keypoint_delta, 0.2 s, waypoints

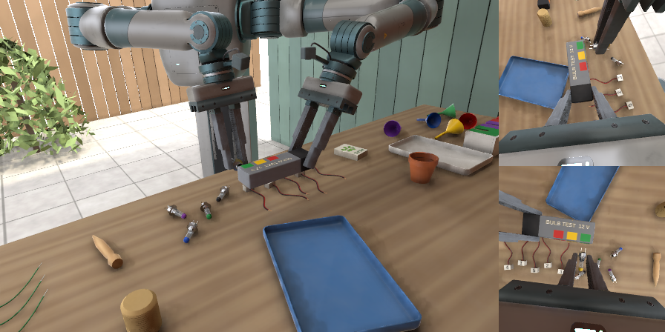R -47 290 668, 12 98 -15, -87 3 -50, 23. L 92 295 675, -43 87 -25, -51 0 86, 48. Camera 416, -2 41 91, 100 6 0

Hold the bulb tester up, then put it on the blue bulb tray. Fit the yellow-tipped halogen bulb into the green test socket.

R502500494480502490519500512 L500499499505501493494501510
